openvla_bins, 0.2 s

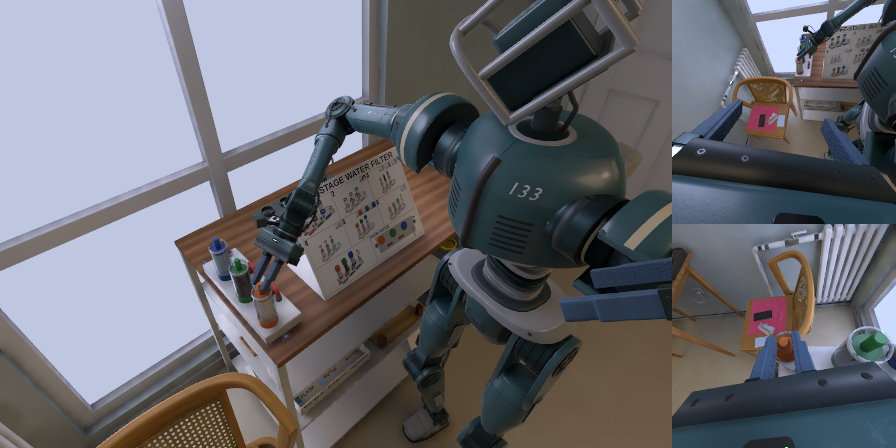R -179 140 947, -45 89 -4, -77 -37 51, 22. L 257 68 399, -68 23 70, 69 -14 71, 110. Base. Camera 882, -4 -77 -64

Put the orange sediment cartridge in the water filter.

128 128 128 128 128 128 68 128 128 128 128 128 128 255 128 128 128
